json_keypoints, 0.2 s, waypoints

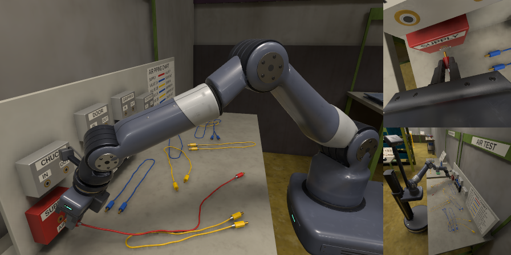R 695 303 71, 48 0 -88, 1 -100 1, 13. Base. Camera 343 639 458, 21 -91 -37, -97 -22 0
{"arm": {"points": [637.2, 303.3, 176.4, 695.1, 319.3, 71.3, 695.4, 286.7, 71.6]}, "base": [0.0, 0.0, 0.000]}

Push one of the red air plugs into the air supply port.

{"arm": {"points": [652.2, 302.4, 176.8, 710.3, 311.9, 71.7, 710.3, 291.4, 71.9]}, "base": [0.7, 0.1, 0.000]}
